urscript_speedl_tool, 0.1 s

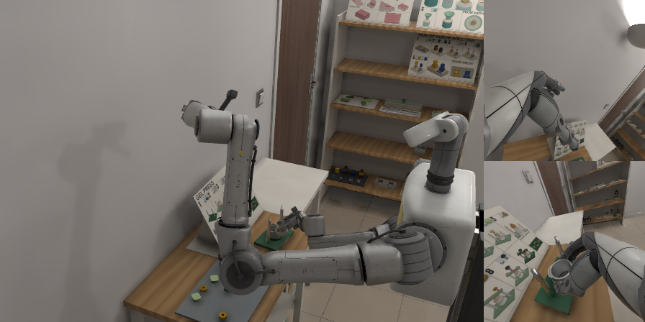R 202 1142 1723, -68 64 36, 47 1 88, 45, tips 13 19 134, 25 80 135, 7 81 135, -11 47 60. L -63 485 1258, 39 45 80, 85 16 -50, 104, tips 9 10 133, 25 -112 135, 7 -113 135, -11 -113 131. Base. Camera 1252, 1 44 90, 100 -3 0

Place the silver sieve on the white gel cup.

speedl(in_tool([0.037, 0.076, 0.083, -0.07, -0.07, 0.04]), a=5) # right
rq_move(182) # right
set_thumb([0.000, 0.000, 0.000]) # right
set_index([0.000, 0.000, 0.000]) # right
set_middle([0.000, 0.000, 0.000]) # right
set_ring([0.000, 0.000, 0.000]) # right
speedl(in_tool([0.002, 0.000, 0.003, 0.00, 0.00, 0.00]), a=5) # left
rq_move(0) # left
set_thumb([0.000, 0.000, 0.000]) # left
set_index([0.000, 0.000, 0.000]) # left
set_middle([0.000, 0.000, 0.000]) # left
set_ring([0.000, 0.000, 0.000]) # left
set_base([0.000, 0.000, 0.00])
